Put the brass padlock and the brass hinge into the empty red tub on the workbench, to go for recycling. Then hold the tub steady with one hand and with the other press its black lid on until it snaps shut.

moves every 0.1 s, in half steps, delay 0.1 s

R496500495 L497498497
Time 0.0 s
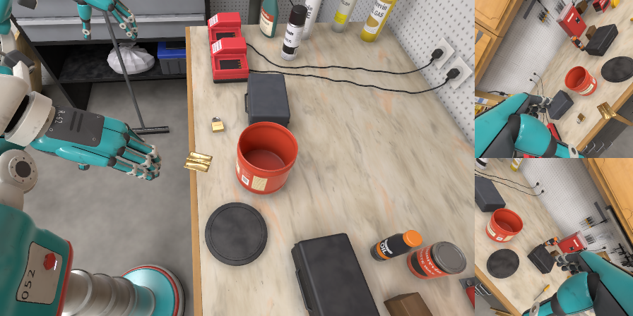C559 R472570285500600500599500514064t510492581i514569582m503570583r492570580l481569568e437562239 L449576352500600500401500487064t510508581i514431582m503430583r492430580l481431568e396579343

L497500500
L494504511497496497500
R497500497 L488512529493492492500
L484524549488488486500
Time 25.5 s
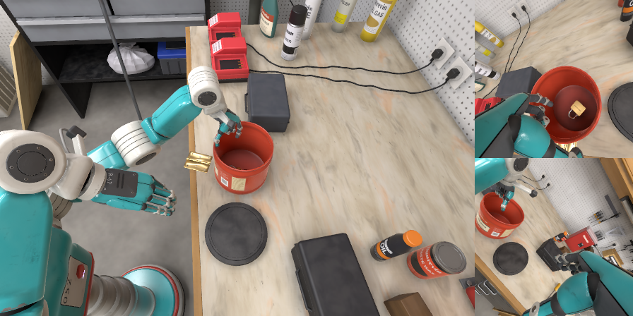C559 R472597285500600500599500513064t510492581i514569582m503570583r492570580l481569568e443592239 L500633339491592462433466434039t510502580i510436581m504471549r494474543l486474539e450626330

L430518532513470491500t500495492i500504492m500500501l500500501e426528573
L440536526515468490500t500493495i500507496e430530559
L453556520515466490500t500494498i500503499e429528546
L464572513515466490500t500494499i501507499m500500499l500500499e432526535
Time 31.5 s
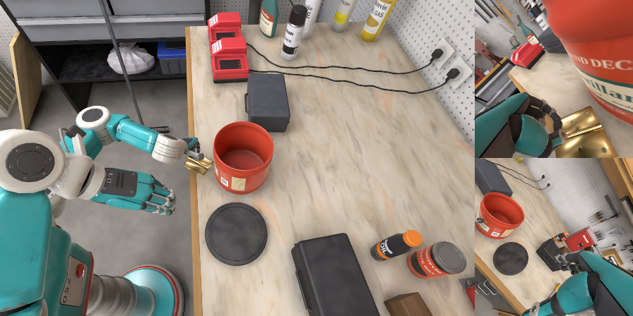C559 R472597285500600500599500513064t510492581i514569582m503570583r492570580l481569568e443592239 L479673353526597496485500401000t511474572i513468572m504470540r493471536l485472533e416643352

L499502493504516510500t500506501i499492501m500502503r500501504l500501502
L498506491505524514500t500510501i499486501m500502506r500502506l501502506
L498508491505526514500t500510501i499487501m500500505r500501504
L499506493505524514500i499492500m500500504
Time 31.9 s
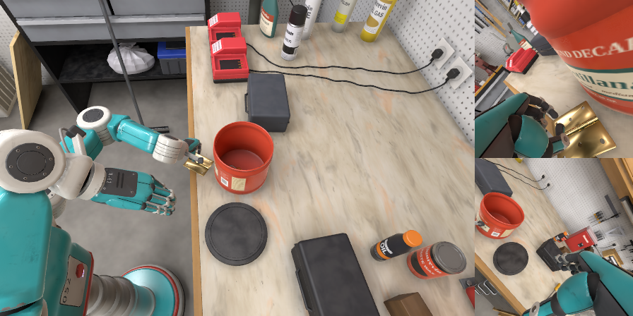C559 R472597285500600500599500513064t510492581i514569582m503570583r492570580l481569568e443592239 L479674352517598496472501404006t511481573i512458573m504472545r493473541l486474537e417643352

L499504493503520513500t500502500i499498500m500499503r500500501
L500502494r500500501
L499500496501504502500r500500501
Lm500500501r500500501
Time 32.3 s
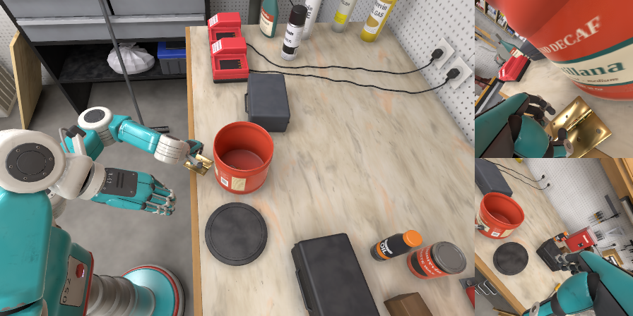C559 R472597285500600500599500513064t510492581i514569582m503570583r492570580l481569568e443592239 L479675351510599496461500408013t511485573i511454573m504471548r493473542l486474539e417643352

L496500498
L496512498
L499526498
L499528498
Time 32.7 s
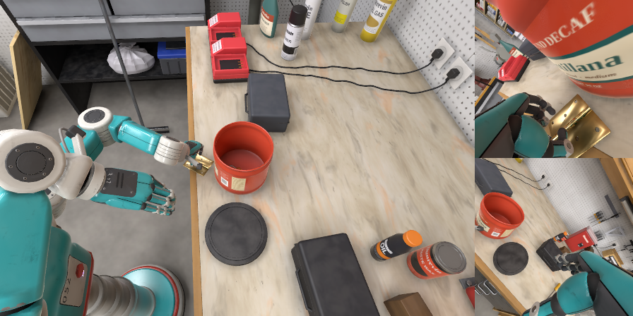C559 R472597285500600500599500513064t510492581i514569582m503570583r492570580l481569568e443592239 L479678351510599496461500408012t511484573i511454573m504471549r493473543l486474539e417643352

L497524497
L497518497
L497514497
L497508497
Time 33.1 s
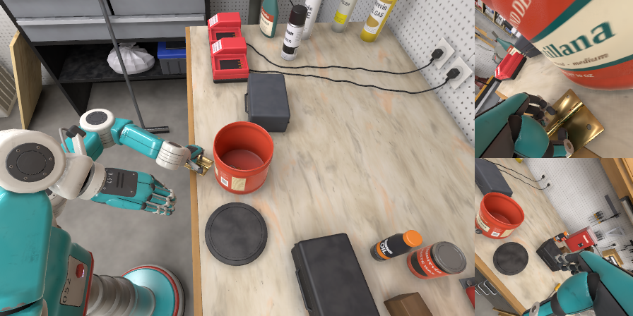C559 R472597285500600500599500513064t510492581i514569582m503570583r492570580l481569568e443592239 L479683351510599496461500408012t511484572i511454573m504471549r493473543l486474539e417645352

hold
L499504498
hold
Lt500497501i500503501
Lt500496500i500504500
Li500504500
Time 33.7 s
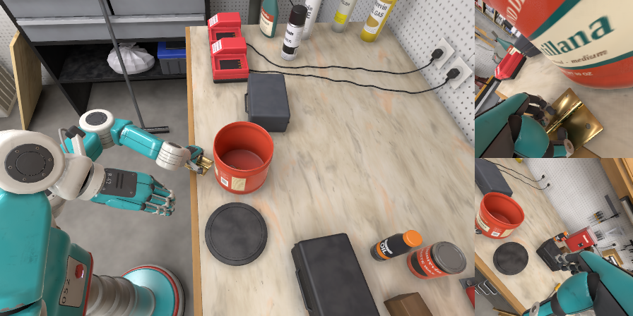C559 R472597285500600500599500513064t510492581i514569582m503570583r492570580l481569568e443592239 L479683351510599496461500408012t511484572i511454572m504471549r493473543l486474539e417645352

Li500504501
Lt500498501i500504501
Lt500498501i500504501
Lt500503501i500504501
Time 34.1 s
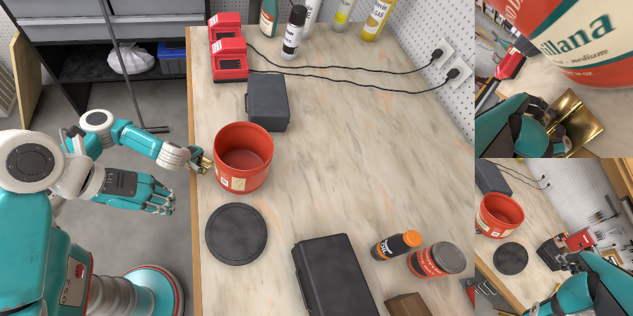C559 R472597285500600500599500513064t510492581i514569582m503570583r492570580l481569568e443592239 L479683351510599496461500408006t511481571i512460572m504471549r493473543l486474539e417645352

Li501504501
Li501504501
Li500504501
Lt500498500i499500500
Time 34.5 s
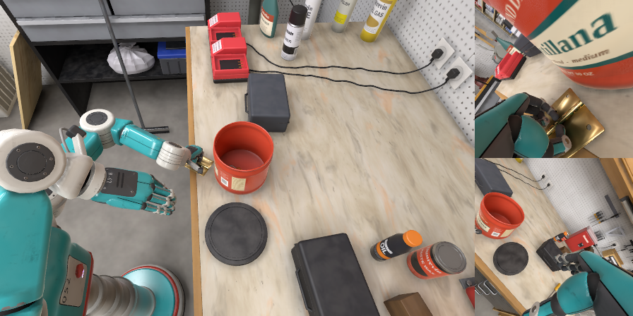C559 R472597285500600500599500514064t510492581i514569582m503570583r492570580l481569568e443592239 L479683351510599496461500408003t511481571i513465572m504471549r493473543l486474539e417645352

Lt501492498i501504497m500500499r500500499l500500499
Lt502487496i502509494m500500498r500500498
Lt501487495i502510493l501500498
Lt501487495i501512493m500500498r500500498
L499494498t502487494i502512492m500500498r500500498
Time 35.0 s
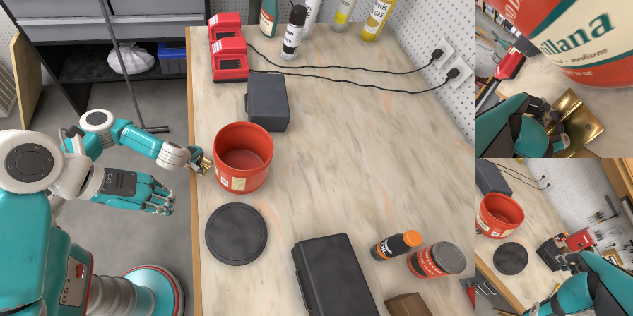C559 R472597285500600500599500513064t510492581i514569582m503570583r492570580l481569568e443592239 L479683351510599496461500408000t511478571i513465572m504471547r493473541l486474538e417645352

L497486497m500500498l500500498
L497476497t502488494m500500498r500500498
L497466497t501493496i501508494m500500498
L497460497t501495497i501506496m500500498r500500498l500500498
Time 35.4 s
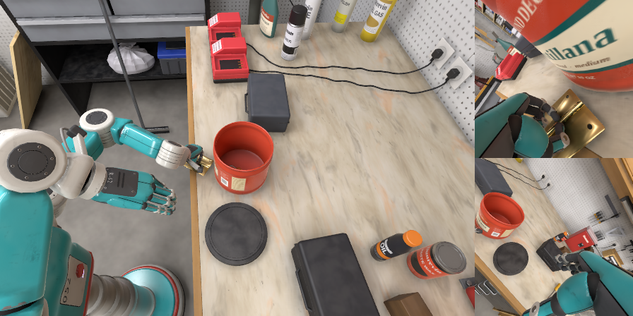C559 R472597285500600500599500513064t510492581i514569582m503570583r492570580l481569568e443592239 L479681351510599496461500408000t511478572i513465573m504471545r493473539l486474536e417644352

L497456497t501493497i501507495m500500498
L497470497t501492496i501508494m500500498r500499499l500499499
L497486497t501490495i501509493
Lt501489494i502510492m500499499
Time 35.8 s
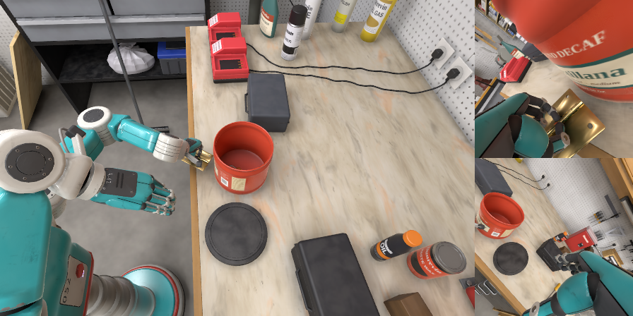C559 R472597285500600500599500514064t510492581i514569582m503570583r492570580l481569568e443592239 L479673351510599496461500408000t512478572i513466573m504471543r493473537l486474534e417643352

Lt502487493i503512491r500499499
L499496498
L494474500494498500500
L487446503489498499500
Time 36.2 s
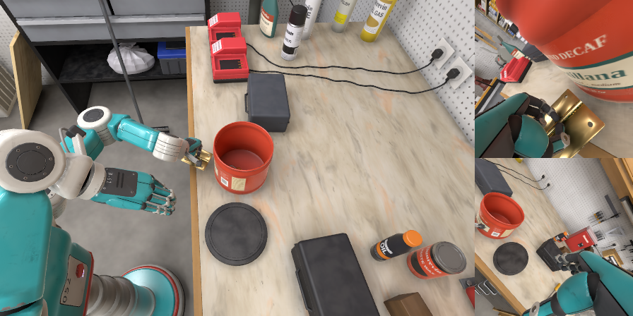C559 R472597285500600500599500514064t510492581i514569582m503570583r492570580l481569568e443592239 L479673351510599496461500408000t511478572i512466573m504470542r494472537l486473534e417643352

L483418507484496500500
L478400508479496500500
L480392507476494500500
L486390505474494501500
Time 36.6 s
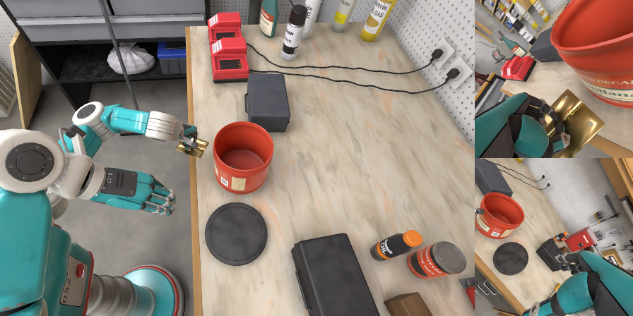C559 R472597285500600500599500514064t510492581i514569582m503570583r492570580l481569568e443592239 L476657353510598485464490407000t512478572i512466573m504470541r494472537l486473534e416638353

Re500502503 L513402494472494501500e556460482
L542420479466494501500e567442470
L570448465469492501500e571440459
L587476456473492500500e573450450
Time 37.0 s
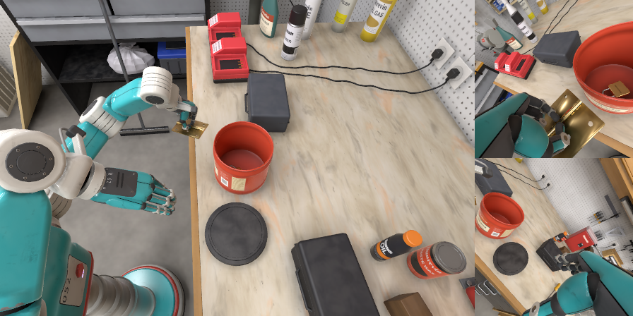C559 R472597285500600500599500513064t510492581i514569582m503570583r492570580l481569568e443591239 L479637351510593464468469411000t512478572i512466573m504470541r494472537l486473534e427630349

L589496456477494499500e573464441
L586504459480494499500
L573522465483494499500
L557554474489496499500
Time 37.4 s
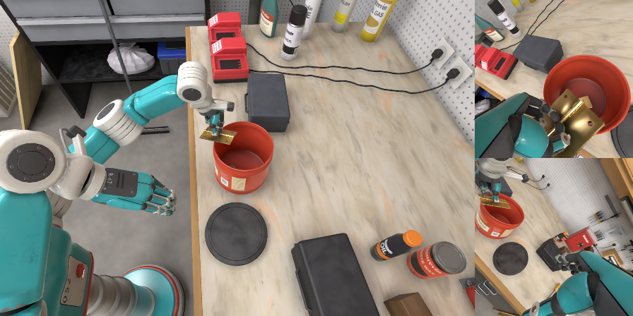C559 R472597285500600500599500513064t510492581i514569582m503570583r492570580l481569568e443591239 L498634342512585449472453416000t512478572i512466573m504470541r494472537l486473534e442621337

L539578484493498498500
L526590493
L517594498
L513592497
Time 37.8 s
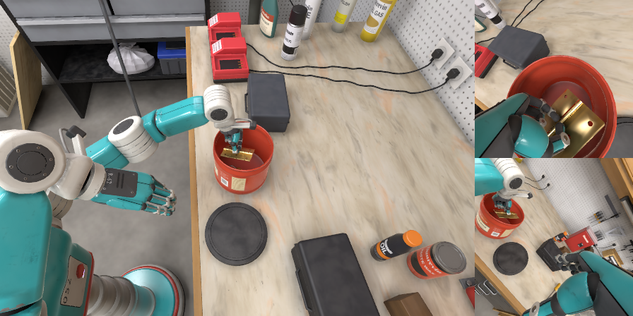C559 R472597285500600500599500513064t510492581i514569582m503570583r492570580l481569568e443591239 L509649339513581444473448419000t512478572i512466573m504470541r494472537l486473534e449626331

L512580495
L509562495
L505548496
L502540496
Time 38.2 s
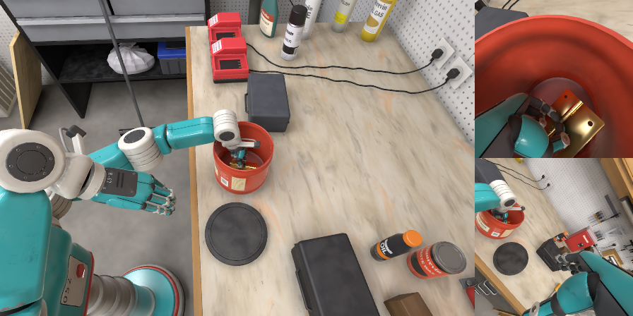C559 R472597285500600500599500513064t510492581i514569582m503570583r492570580l481569568e443591239 L513666339514581444473448419000t512478572i512466573m504470541r494472537l486473534e451635330

L499530496t501492496i502507495
L496514495t500499500i500501500
L493502495t500502500i500498500
Lt500504500i500496500
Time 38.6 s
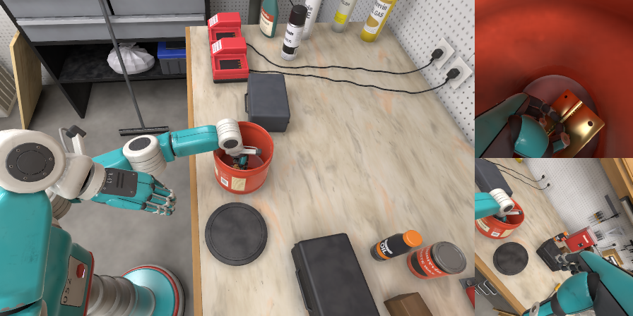C559 R472597285500600500599500513064t510492581i514569582m503570583r492570580l481569568e443591239 L514673339514581444473448419000t511478572i512465573m504470541r494472537l486473534e453637327

Lt500509500i499488500m500500501r500500501l500500501
Lt499507501i498488500m500500504r500501503l501501502
Lt499504500m500501505r500502503l500501503
Lm500501505r500501504
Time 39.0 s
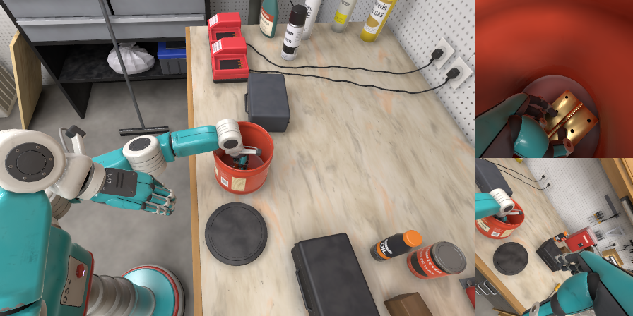C559 R472597285500600500599500513064t510492581i514569582m503570583r492570580l481569568e443591239 L514673339514581444473448419013t511485572i511456573m504471543r494472538l486473535e453637327

Li500499500
Lm500500502r500500502l500500501
Lr500500502l501500502
Lm500500501
hold
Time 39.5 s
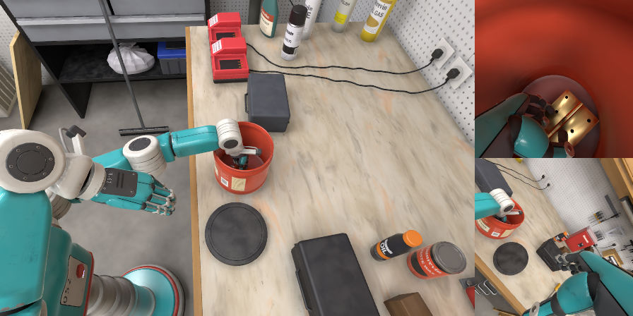C559 R472597285500600500599500514064t510492581i514569582m503570583r492570580l481569568e443591239 L514673339514581444473448419015t510486572i511452573m504471548r494473543l486474538e453637327

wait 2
L485470495
R499504496 L479440494
R510522494506498500500 L475416496
R528546489513498502500e535514458 L472400495
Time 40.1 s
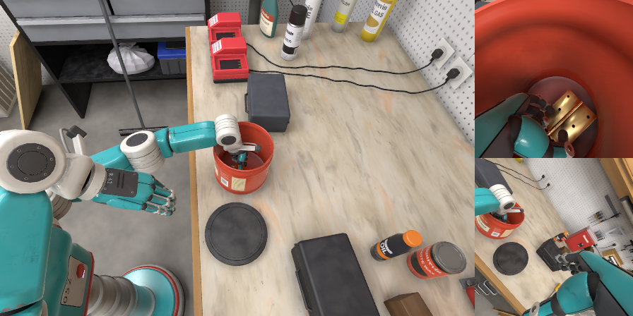C559 R472597285500600500599500514064t510492581i514569582m503570583r492570580l481569568e443591239 L513667339514582444473448419015t510486572i511452573m504472549r494473543l486474539e451635330

R542568484517496504500 L471394494
R548580482518496505500 L470396489t500503500i500497500
R551586482520494504500 L465406475504504499500
R552588484520494504500 L460420458510510496500t499505500i499495500
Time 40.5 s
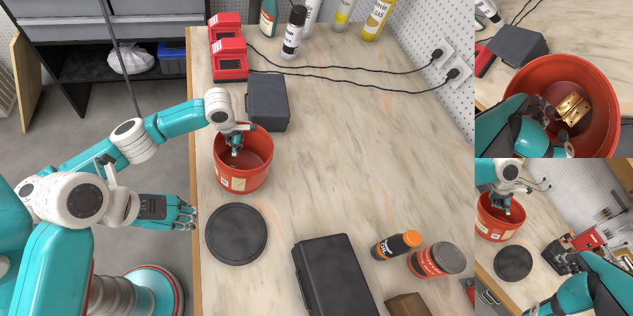C559 R480610283497599511599501516064t510492581i514569582m503570583r492570580l481569568e452596227 L508645339514582444473448419016t510487572i511451573m504472549r494473543l486474539e449625331

R549584486520494504500 L455448436517516495500t499507500i499494500e473494527
R546582486520496504500 L452476417523520493500t500503500i500498500e473496529
R549582483520496504500 L455504415525522492500t500508501i500492501e474498525
R552586484520494504500 L461524422525524492500t500504501i500496500e485502516
